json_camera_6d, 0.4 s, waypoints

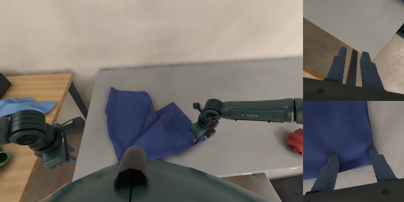R 215 166 668, -1 65 76, 86 -38 34, 50. L -271 181 487, 0 59 81, 43 73 -53, 24. Base. Head -6 49. Camera 801, 0 -66 -75
{"right": {"position": [0.215, 0.166, 0.668], "rotation": [-0.504, -0.657, 0.561, 0.864, -0.375, 0.336], "gripper": 0.050}, "left": {"position": [-0.271, 0.181, 0.487], "rotation": [0.901, -0.349, 0.256, 0.433, 0.726, -0.534], "gripper": 0.024}, "base": [0.000, 0.000, 0.000], "head": [-0.099, 0.849]}

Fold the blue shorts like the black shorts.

{"right": {"position": [0.216, 0.169, 0.670], "rotation": [-0.503, -0.655, 0.564, 0.864, -0.374, 0.337], "gripper": 0.030}, "left": {"position": [-0.271, 0.180, 0.487], "rotation": [0.901, -0.349, 0.257, 0.433, 0.726, -0.534], "gripper": 0.024}, "base": [0.000, 0.000, 0.000], "head": [-0.098, 0.848]}
